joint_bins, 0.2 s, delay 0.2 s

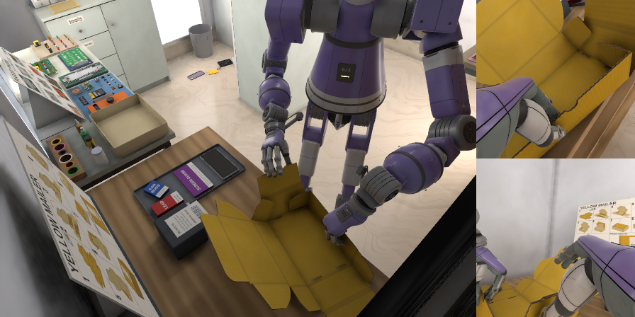R joints -20 17 -10 124 -23 -3 61, 359 -111 142, 64 49 -59, 74 -20 64, 88, tips 16 -4 125, 22 99 126, 4 99 125, -12 99 122. L joints 47 26 -47 87 49 -68 -16, 467 75 48, -10 13 -99, -57 80 17, 0, tips 15 -38 124, 21 -51 125, 5 -50 125, -12 -46 122. Torso joints 513. Base. Camera 1012 45 883, -64 -30 -71, -35 93 -8

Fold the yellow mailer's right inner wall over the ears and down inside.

116 123 144 120 132 143 140 237 128 127 128 128 128 128 128 128 128 128 128 128 128 128 128 129 128 128 128 0 128 128 128 128 128 128 128 128 128 128 128 128 128 128 128 128
